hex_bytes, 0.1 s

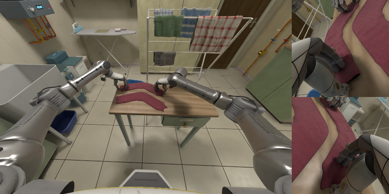R 114 549 575, -2 100 1, -78 -2 62, 52, tips 13 17 134, 25 85 135, 6 85 135, -11 85 131. L -204 548 627, 2 100 0, -95 2 -32, 37, tips 14 -24 134, 25 -78 135, 6 -77 136, -11 -78 131. Base. Camera 1385, 0 73 69, 100 0 0

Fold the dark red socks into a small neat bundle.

7F581180A8097F880E96E8068138008007ED8008007ED8008007EA8008027F38098067F3801BDB8067ED80080081380080081B802800816800800800800
